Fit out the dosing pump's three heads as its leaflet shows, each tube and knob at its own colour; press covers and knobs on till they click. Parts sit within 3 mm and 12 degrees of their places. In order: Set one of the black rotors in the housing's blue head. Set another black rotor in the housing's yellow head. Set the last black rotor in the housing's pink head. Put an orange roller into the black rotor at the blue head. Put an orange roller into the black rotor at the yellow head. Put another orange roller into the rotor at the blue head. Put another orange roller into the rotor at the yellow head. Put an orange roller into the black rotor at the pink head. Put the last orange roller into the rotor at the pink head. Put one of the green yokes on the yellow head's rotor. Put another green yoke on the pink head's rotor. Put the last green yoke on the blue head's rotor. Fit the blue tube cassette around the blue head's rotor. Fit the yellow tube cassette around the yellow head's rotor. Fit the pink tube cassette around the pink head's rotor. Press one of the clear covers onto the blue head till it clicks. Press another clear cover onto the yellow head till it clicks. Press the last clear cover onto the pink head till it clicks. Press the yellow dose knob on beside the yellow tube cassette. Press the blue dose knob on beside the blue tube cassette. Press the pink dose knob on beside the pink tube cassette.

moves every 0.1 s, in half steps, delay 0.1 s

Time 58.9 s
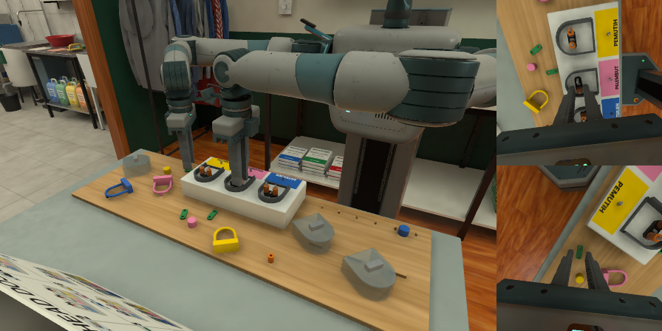C530 R452610443500600500493500400028e445540528 L493598400500600500549500587019e564528354

L513454475
L522464447500500500503
L534484406
L545504371500500500504
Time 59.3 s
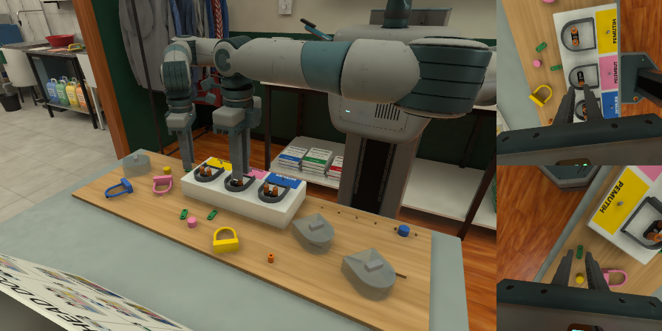C530 R452610443500600500493500400028e445540528 L494592397500600500549500587022e567525351

L550524353
L553540350
L551554359
L545564371
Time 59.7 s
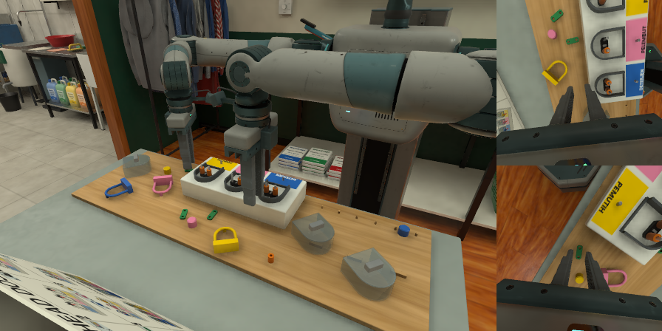C530 R452610443500600500493500400028e445540528 L502595373500600500549500587026e580528339

L534566406
L521560441
L512538474
hold
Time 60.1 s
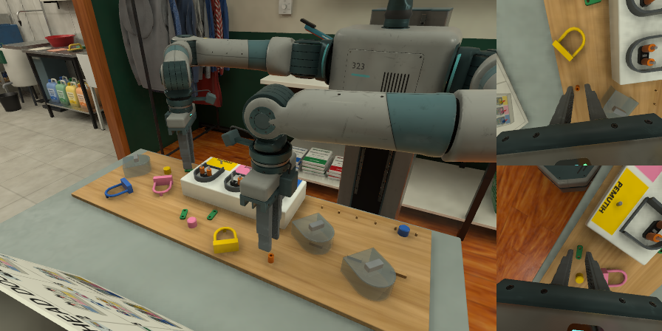C530 R452610443500600500493500400028e445540528 L508606354500600500549500587026e590536331

hold
hold
L504510501
L504520501
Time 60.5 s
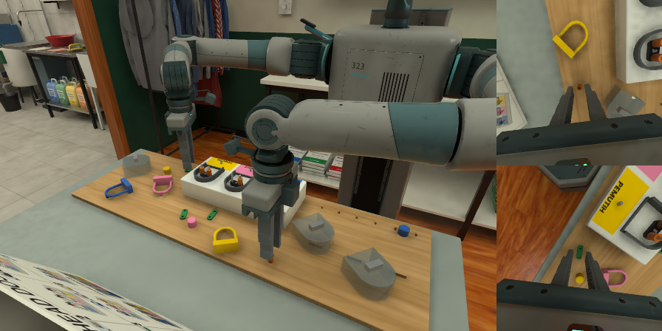C530 R452610443500600500493500400028e445540528 L508608353500600500549500587026e591537331

L504526501
L504524501
hold
L502506501500500500474
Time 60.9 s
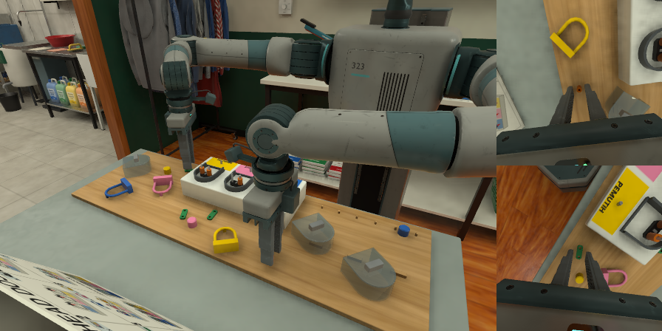C530 R452610443500600500493500400028e445540528 L509612353500600500549500587026e591539331

L502500501
hold
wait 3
L503496502
L500480507
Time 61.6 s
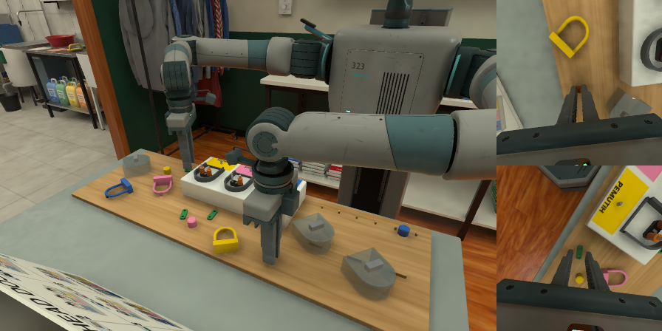C530 R452610443500600500493500400028e445540528 L509613353500600500549500587011e591540331

L494456518
L482430549
L469416584
L458414615
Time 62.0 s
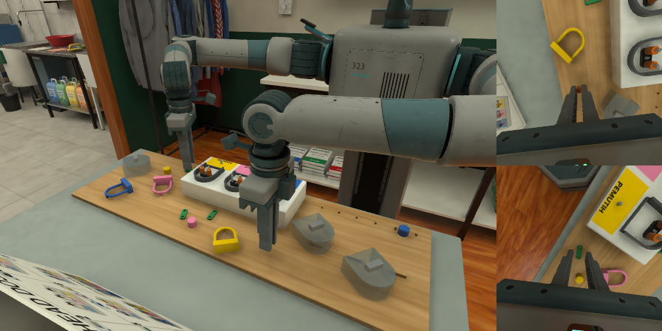C530 R452610443500600500493500400028e445540528 L505604360500600500549500587011e586534334

L450420632e418444569
L446430641e412450579
L444438645
L444454640
